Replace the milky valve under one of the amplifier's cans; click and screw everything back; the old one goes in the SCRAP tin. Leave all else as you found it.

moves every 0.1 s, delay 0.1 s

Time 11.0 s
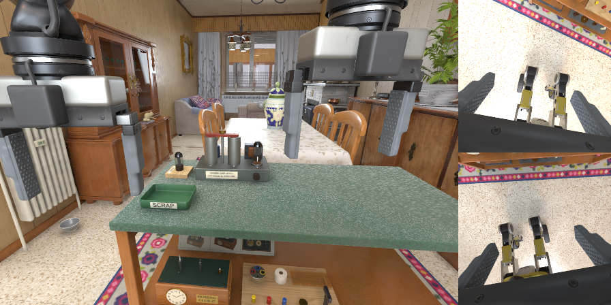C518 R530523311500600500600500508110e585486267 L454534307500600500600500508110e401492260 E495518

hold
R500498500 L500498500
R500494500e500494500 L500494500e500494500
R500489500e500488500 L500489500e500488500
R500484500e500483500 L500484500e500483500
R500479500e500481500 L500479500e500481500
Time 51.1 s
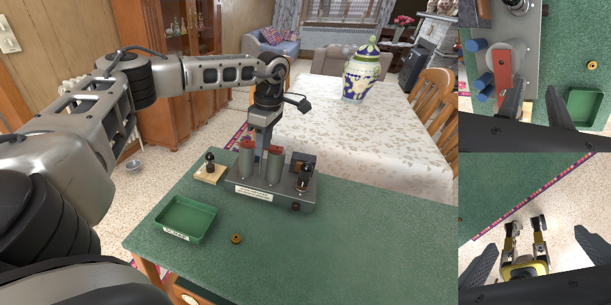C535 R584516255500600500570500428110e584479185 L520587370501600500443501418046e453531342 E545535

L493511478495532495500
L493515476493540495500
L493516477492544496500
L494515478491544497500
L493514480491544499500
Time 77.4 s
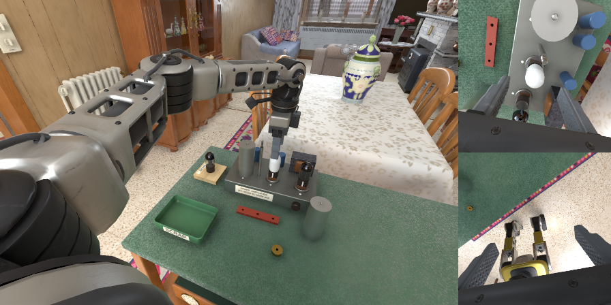C535 R584516255500600500570500428110e584478185 L532592379500600500535500594070e471532341 E545535

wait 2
L500508500500500500482
L500518501
L499522501500501500500
L500522500
L500518500
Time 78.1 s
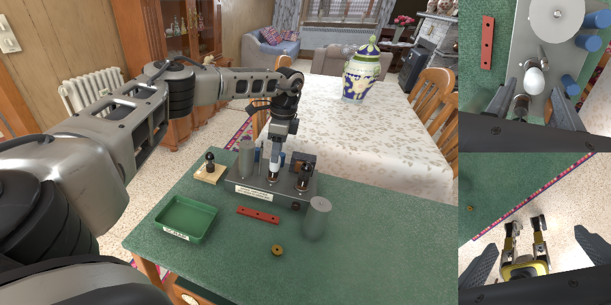C535 R584516255500600500570500428110e584478185 L532599379500600500536500593052e471535341 E545535

L500513500
L500507500
hold
hold
hold
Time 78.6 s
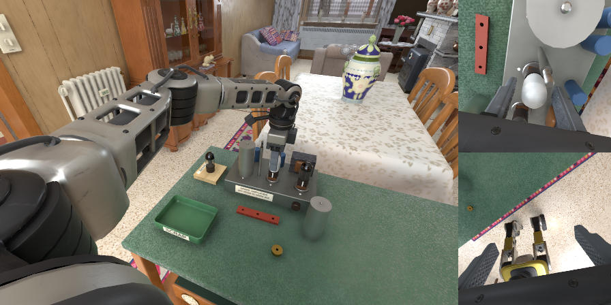C535 R584516255500600500570500428110e584478185 L532604379500600500536500593052e472537341 E545535

L500500500500500500468
hold
hold
hold
L500497500
L500493500
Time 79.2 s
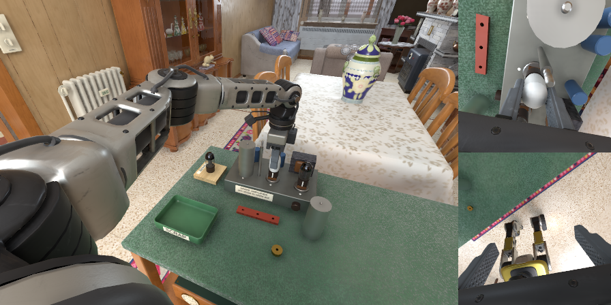C535 R584516255500600500570500428110e584478185 L532604379500600500536500593031e472537341 E545535

L500485500500500499500
L500474500500500498500e496487501
L498464498499500496500e489481501
L493462495497500493500
L484464492496500490500
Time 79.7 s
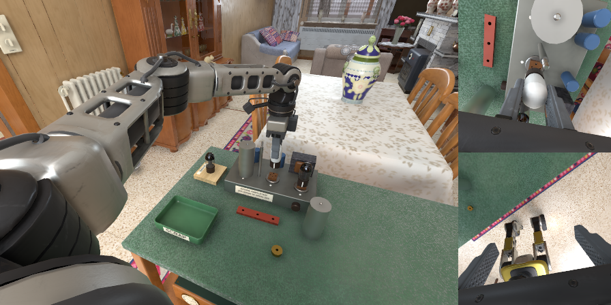C535 R584516255500600500570500428110e584479185 L531590378507600498536499593031e465531342 E545535

L472473487495501489500
L464487483494501488500
L459500481494501486500
L458510480493501485500
L459515480493501484500
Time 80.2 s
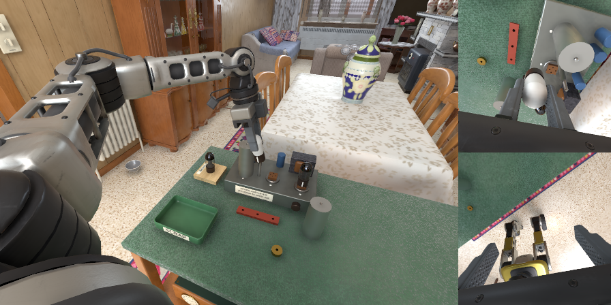C535 R584516255500600500570500428110e585479185 L512585369531594488537499593031e433533337 E545535

L461518481493501484500
L462520481493501484500
L463522482493501484500
L463523483493500484500
L462524483493500485500
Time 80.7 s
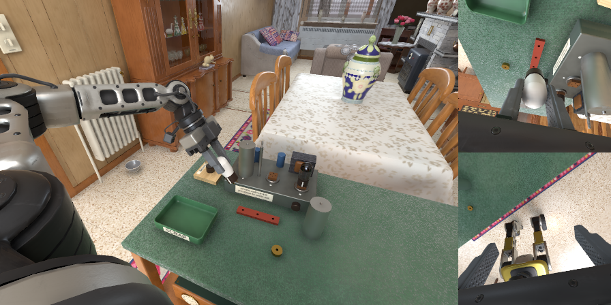C535 R584516255500600500570500428110e585479185 L490596359558578476538500592031e409537322 E545535

L462525483494501486500
Re500500500 L463526483495501487500e486502484
L465527484495501489500
L470523487497501491500
L476518490498500495500
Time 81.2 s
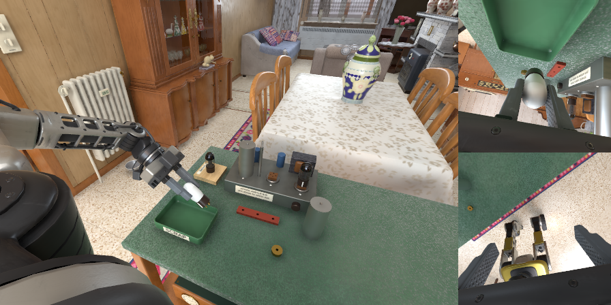C535 R584516255500600500570500428110e585479185 L471610350574560469539500592031e402537314 E545535

L485511493499500497500
L494505498
hold
hold
hold
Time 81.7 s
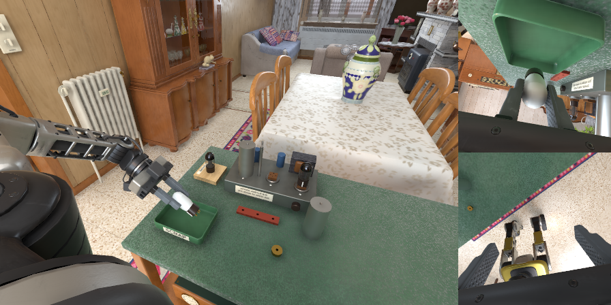C535 R584516255500600500570500428110e584479185 L467613349576557468539500592031e401537314 E545535

L500510499
L500521500
L500522501
L500516500
L500508499
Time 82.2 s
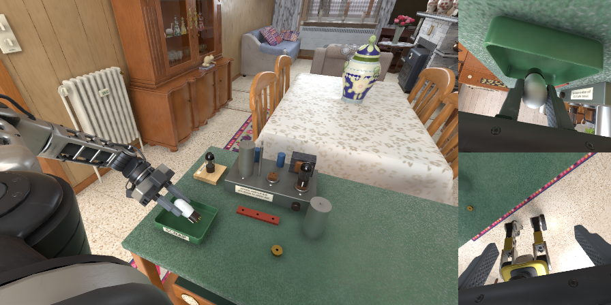C535 R584516255500600500570500428110e585478185 L467621348576557468539500592031e406539319 E545535

hold
hold
L500500500500500500521
hold
hold
hold
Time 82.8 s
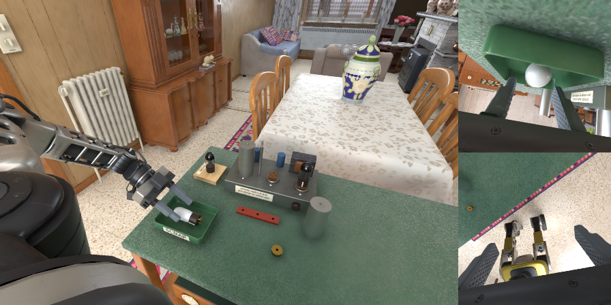C535 R584516255500600500570500428110e585479185 L467622348576557468539500592052e406539319 E545535

L500498501
L501490502500503502500
L502481504502506504500
L504477514505514508500
L506478526508522513500
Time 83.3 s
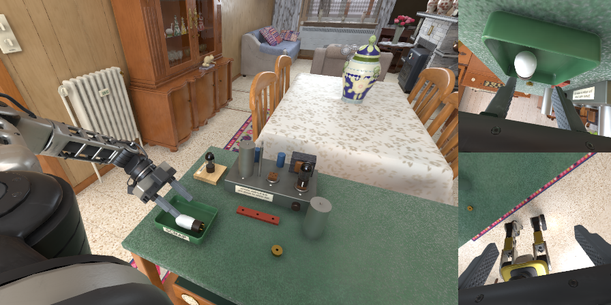C535 R584516255500600500570500428110e585479185 L467616350570561464546499589052e406538319 E545535

L508482535513529517500
L509486539517533518500
L510489541520535517500
L510491543522536514500
L510491545524536511500
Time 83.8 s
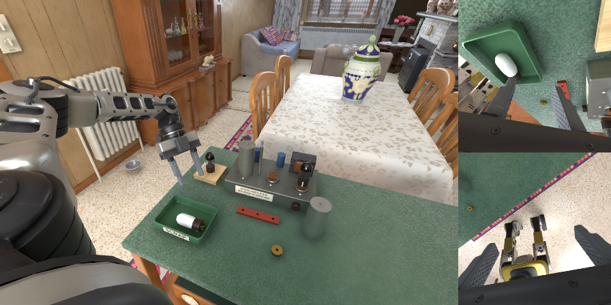C535 R584516255500600500570500428110e584479185 L472608370523589460588499548052e426538334 E545535

L512491546524535508500
L514492547523532504500
L515493546521528502500
L513494537515520500500
Re500500500 L510496525509513499500e515496504
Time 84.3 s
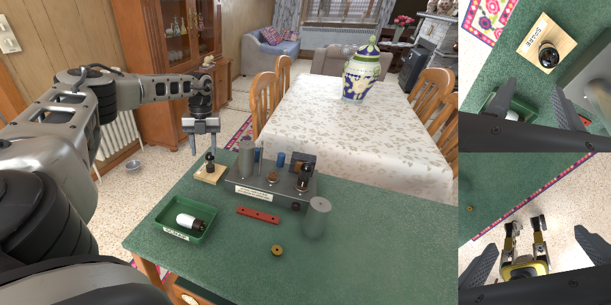C535 R584516255500600500570500428110e584479185 L479603395500600494600500491052e440536340 E545535

L505499513
L501499504502502500500
L500500501
hold
hold
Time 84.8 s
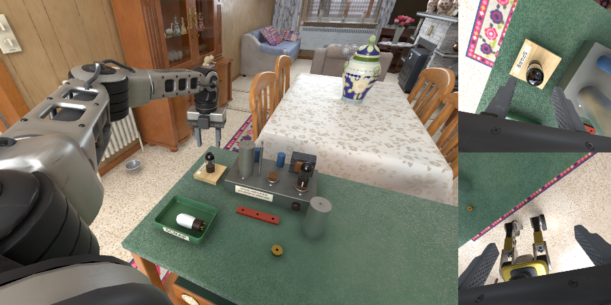C535 R584516255500600500570500428110e585479185 L481602400500600500599500483052e442535340 E545535

L500511499
L500522499
L500527499
L501527499
L500522500
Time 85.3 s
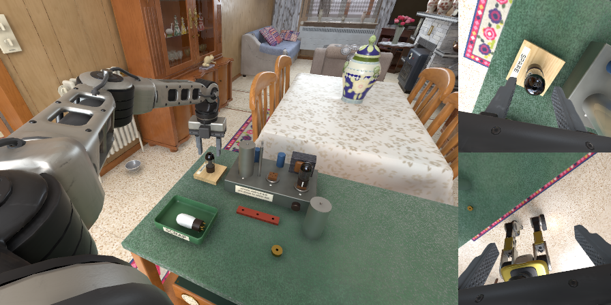C535 R584516255500600500570500428110e584478185 L481613400500600500599500483052e444539341 E545535

L500516500
L500508499
L500502500
hold
hold
L500500500500500500468
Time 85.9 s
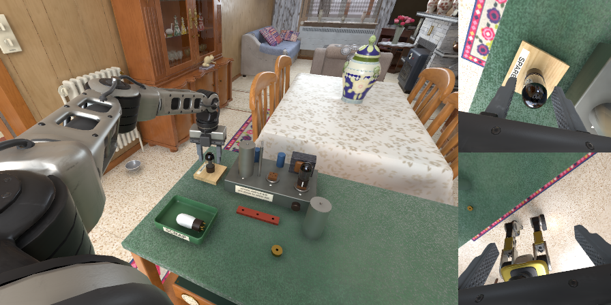C535 R584516255500600500570500428110e584479185 L481617400500600500599500483052e445541341 E545535

hold
hold
hold
L500498500
L500489500500499500500
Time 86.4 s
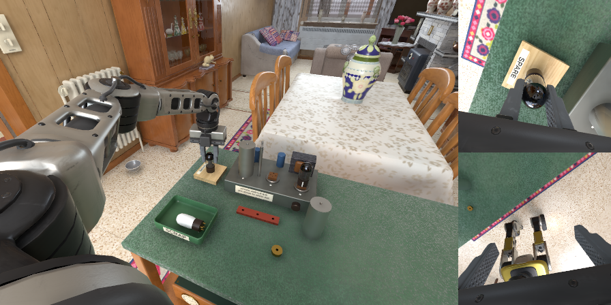C535 R584516255500600500570500428110e584478185 L481617400500600500599500483030e445541341 E545535

L501477500500497500500
L506465498500492500500
L511457495500486500500
L516454493500482500500
L521456492499480500500
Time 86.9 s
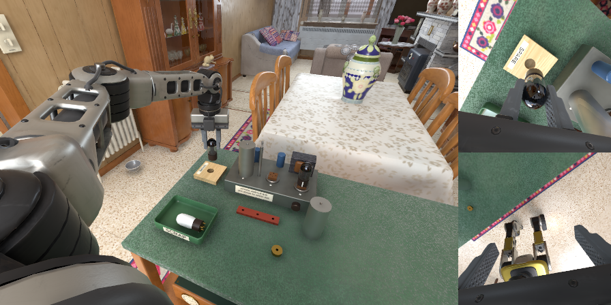C535 R584516255500600500570500428110e585479185 L485598398500600501600500503030e442534340 E545535

L527459490499477500500e511482501
L530462488500475500500
L533464486500474500500
L534467486499473500500
L538471485499472500500
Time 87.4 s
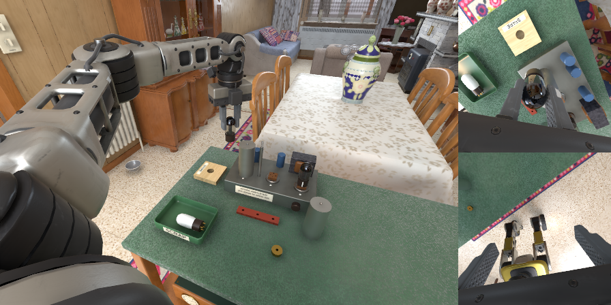C535 R584516255500600500570500428110e585478185 L502577391500600500587500549030e450525341 E545535

L541476484500471500500
L543484483500472500500
L543493483500473500500
L540509484500474500500
L535524486500475500500
